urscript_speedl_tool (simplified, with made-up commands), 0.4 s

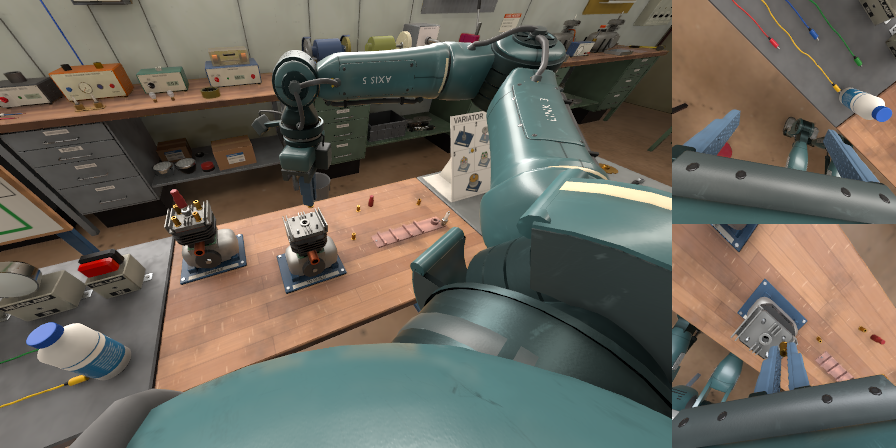R -54 292 371, 1 100 0, 21 0 98, 10. L -532 239 -57, 1 100 0, 61 0 79, 110. Base. Head -40 45. Camera 497, 0 71 71, 100 0 0

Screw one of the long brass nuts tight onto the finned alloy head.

right: speedl(in_tool([0.002, -0.002, 0.015, 0.00, 0.01, -0.09]), a=5)
right: rq_move(238)
left: speedl(in_tool([0.000, 0.000, 0.000, 0.00, 0.00, 0.00]), a=5)
left: rq_move(0)
set_base([0.000, 0.000, 0.000])
set_head([0.00, 0.00])
